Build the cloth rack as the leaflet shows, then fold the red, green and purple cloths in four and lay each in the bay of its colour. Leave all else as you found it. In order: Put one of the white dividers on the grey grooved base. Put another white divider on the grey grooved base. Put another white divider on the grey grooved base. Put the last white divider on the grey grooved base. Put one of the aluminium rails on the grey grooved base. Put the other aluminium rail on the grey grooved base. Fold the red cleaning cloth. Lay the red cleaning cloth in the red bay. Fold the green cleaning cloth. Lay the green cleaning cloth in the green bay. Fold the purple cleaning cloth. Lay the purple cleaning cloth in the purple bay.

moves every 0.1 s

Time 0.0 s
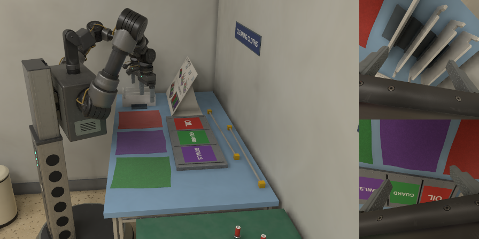C524 R462658662500600500451500587110e455558602 L434685787500600500451500587110e375600789

hold
R500499500 L500498500
R500495500e500495500 L500495500e500495500
R500489500e500489500 L500490500e500489500
R500484500e500484500 L500484500e500484500
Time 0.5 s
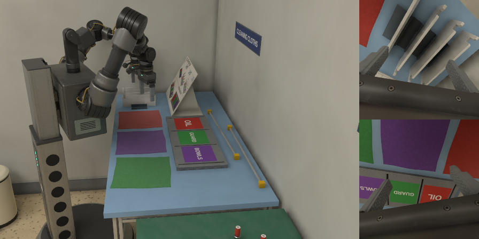C524 R462656662500600500451500587110e455556602 L435682787500600500451500587110e375597789

R500480499e500481500 L500480500e500481500
R500476499e499478499 L500475500e499477500
R500473500e498476498 L500473499e499475499
R499474500e499477499 L500474499e499476499
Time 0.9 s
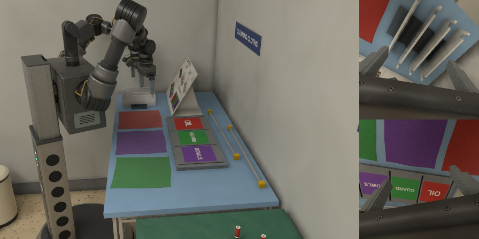C524 R462646662500600500451500587110e454547601 L435673787500600500451500587110e374588789

R499477500e500478500 L500477500e500478500
R500478500e500478500 L500478500e500479500
R501478500e500478500 L500478500e500478500
R500477500e500478500 L500478500e500477500
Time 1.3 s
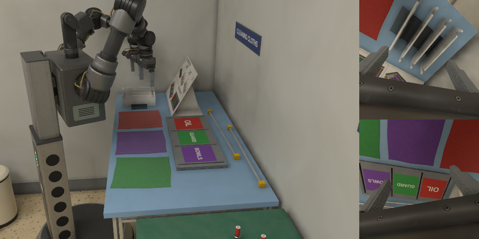C524 R462637662500600500451500587110e454538601 L435663787500600500451500587110e374579789

R500479500e500478501 L499479500e500478500
R500479500e500478500 L499478500e500479500
R500479500e500478500 L500479500e500479500
R500478500e500479499 L500479500e500479500
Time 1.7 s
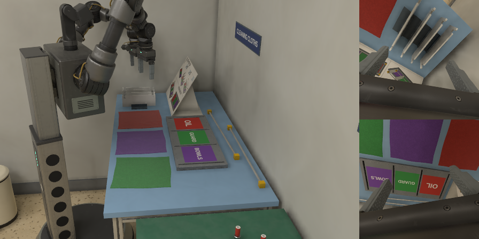C524 R462628662500600500451500587110e454529601 L434654787500600500451500587110e374570789

R500479500e500479500 L500479500e500479500
R500480499e501479501 L500480500e500480500
R500478499e500478500 L500478499e500478500
R500478500e500478500 L500477499e500478500
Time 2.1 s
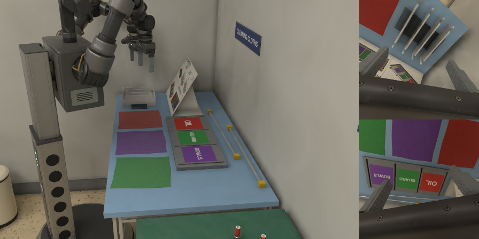C524 R462619662500600500451500587110e454520601 L434645787500600500451500587110e374561789

R500478500e500478500 L500477500e500478500
R500479500e500478500 L500479500e500478500
R500478500e500478500 L500479500e500478500
R500478500e500478500 L500478500e500478500
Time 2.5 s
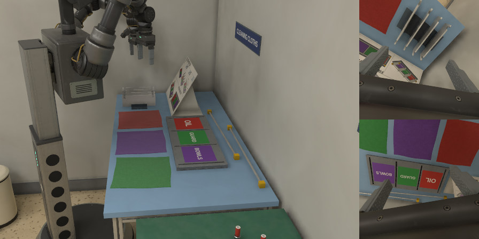C524 R462610662500600500451500587110e454511601 L434636787500600500451500587110e374552789

R500479500e501478500 L500478500e500479500
R500480500e501479501 L500479500e500479500
R499483500e502480502 L500483500e501481501
R499487500e502482503 L500488500e501484501
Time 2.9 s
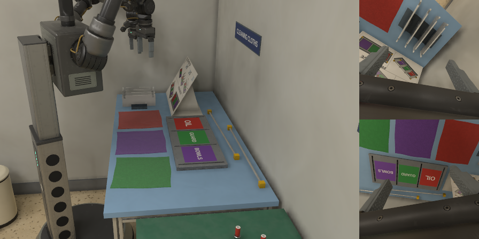C524 R462601662500600500451500587110e454502601 L434628787500600500451500587110e375544789

R500493500e501489502 L500493500
Re500497500
hold
hold
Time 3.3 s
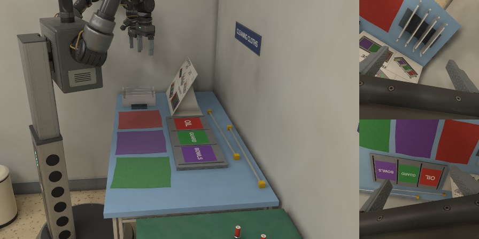C524 R462600662500600500451500587110e455500602 L434627787500600500451500587110e375541789

hold
hold
hold
R500499500 B500500494
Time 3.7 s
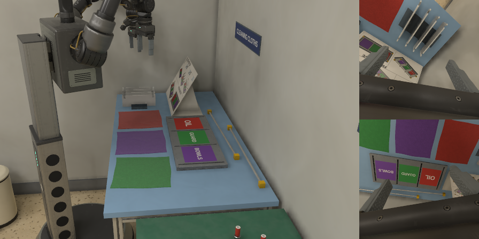C524 R462600662500600500451500587110e455499602 L435626787500600500451500587110e375541789

B500500483
B500500469
R501500497 L502499498 B500500457
L502499497 B500500446
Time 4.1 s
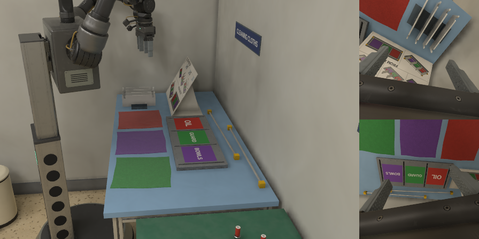C524 R463600652500600500460500592110e451499595 L449626779500600500460500592110e387541788

B500500437
B500500430
L500500499 B500500426
B500500424
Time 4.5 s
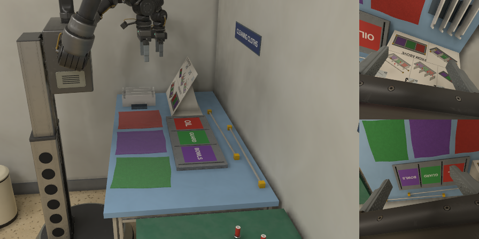C524 R463600631500600500480500598110e439499579 L476626758500600500480500598110e416541781

B500500424
L500499499 B500500428
L500499500 B500500432
B500500439
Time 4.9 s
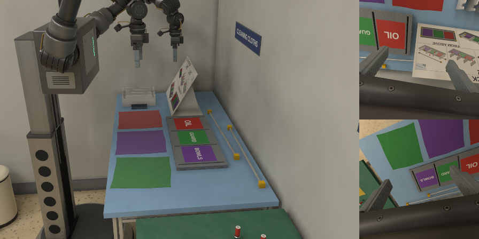C524 R458600611500600500501500600110e423499564 L498626732500600500501500600110e445541767

B500500449
L499500502 B500500460
L499500502 B500500473
L499500502 B500500486
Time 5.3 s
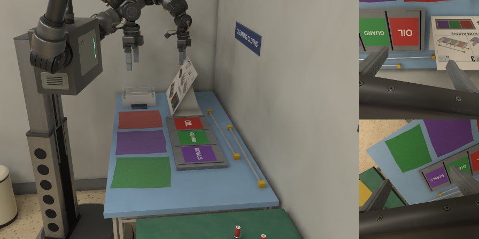C524 R454600601500600500512500599110e413499558 L506626718500600500512500599110e459541756

R500500502 L499500502 B505500496
B517500501
B528500501
B529500501
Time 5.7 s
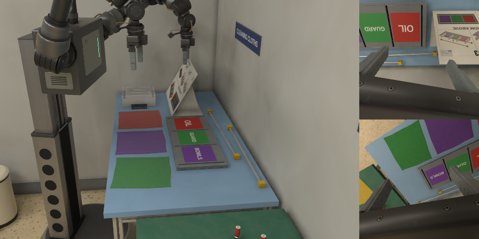C524 R460599601501600500512500599110e419499557 L513626718500600500512500599110e466541755

B518500500
hold
R490496501
hold
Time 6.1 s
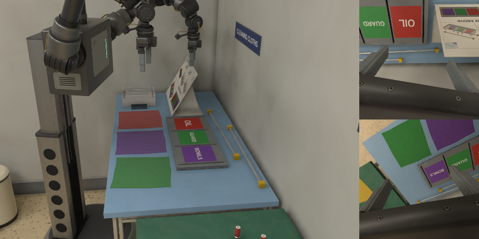C524 R466600600499600500512500599110e423499556 L518627717499600500512500599110e471541755

hold
hold
L508504499
hold
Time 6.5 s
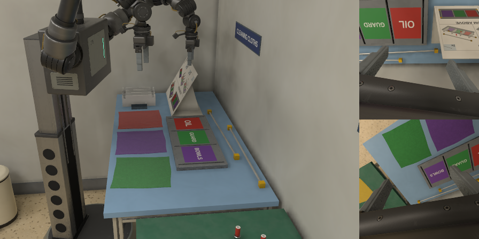C524 R465600600500600500512500599110e423499556 L518627717500600500512500599110e471541755

hold
hold
hold
R499512490500519500460e517512481 L485514509500514500460
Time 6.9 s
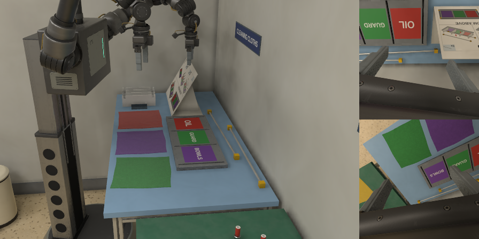C524 R464600600501600500514500599110e423499556 L516626717500600500514500599110e471541755

R503525480500539500460e533527463 L474530518500529500460
R503532474500548501460e539537455 L468537523500536500460
R501531474500549500500e529533464 L466535523500537500460e482525534
R498529475499548500464e518523475 L463534523500536500460e482531534
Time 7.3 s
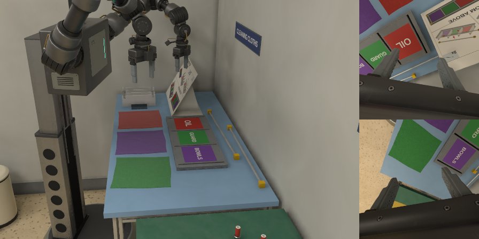C524 R465613590500600500573500568074e436512541 L503641726500600500560500580066e464549767

R497528476499548499500e511517483 L462534524500536500461
R498529476499549499500e510517483 L462534525500536500500
R500530476500549500500e514526476 L464535525500537500500e475534530
R501530475500549500500e514528475 L464533524500538501500e471536530
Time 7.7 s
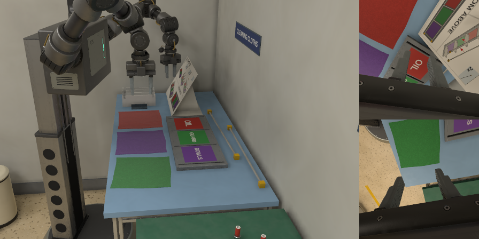C524 R464625580500600500600500505060e441520532 L488655737500600500592500539034e455562780

R500531474500549500500e512531474 L463531525500539501500e467535528
R499530474500548500500e510532474 L462528525500540500500e463535526
R498529475500548500500e508536472 L459527527500541500500
R499528476499548500500e506536474 L458524527500541500500
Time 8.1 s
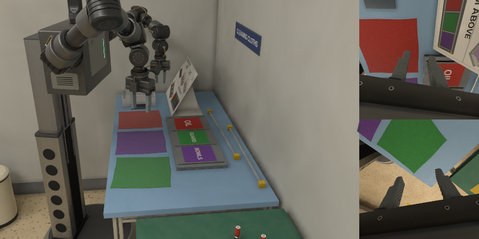C524 R464637570499600500580501440060e445534521 L472667748499600499598500482034e440576792

R499530476499549500500e504539473 L457523527500543500500
R500530475499548499500e501537474 L458521527500544499500
R500530475500548499500e497534476 L458519528500544500500e439524511
R499529475500548500500e494536476 L456517529501545500500e441509508
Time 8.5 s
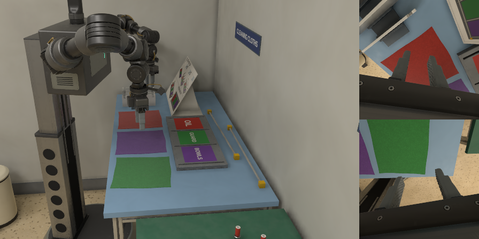C524 R464650559500600500523501403060e446550510 L456675759500600499572499431034e417589799

R499529475500548500500e492535478 L453517532501548500500e440495504
R500530475499549500500e491529480 L451517534501550500500e436490500
R499530475499549500500e490527483 L456515530501545500500
R499530476499548500500e488533481 L473510518500528499500
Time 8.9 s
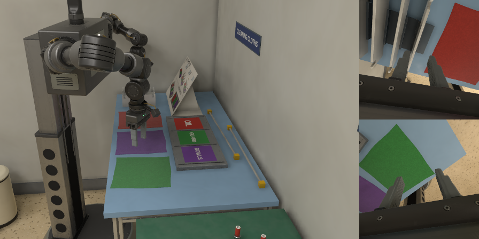C524 R463662549499600500455500411060e442563501 L437682772499600500516500401034e393587799

R500530476500548499500 L490504507500511500500
R501530475500548499500
R501529476500545500500
R500518485500529500500 L500500499500500500500
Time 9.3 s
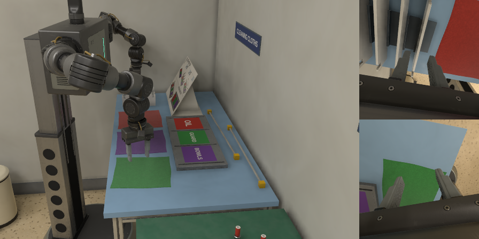C524 R463674539499600501410500457060e435575495 L437682772499600500512500401034e389587799

R499506495499511500500
hold
R500499501
hold
